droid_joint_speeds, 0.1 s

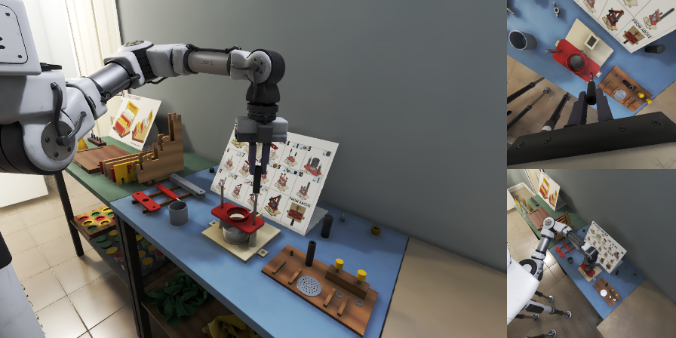R joints -23 108 81 119 -111 -89 -134, 552 -259 239, 0 0 -100, 59 -81 0, 17. Torso joints 640. Base. Camera 66 -458 456, 85 37 -38, 42 -91 6

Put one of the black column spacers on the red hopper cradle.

[0.01, -0.03, 0.05, 0.02, 0.05, 0.03, -0.01, 1.00, 0.000, 0.000, 0.000, 0.00]
